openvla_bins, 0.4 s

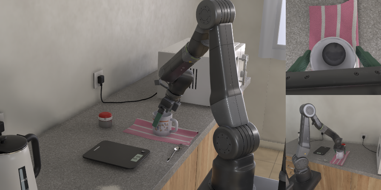R 77 107 1788, -38 81 45, 44 -28 86, 106. Camera 730, 1 -95 -32

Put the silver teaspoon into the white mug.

128 113 123 128 128 128 247
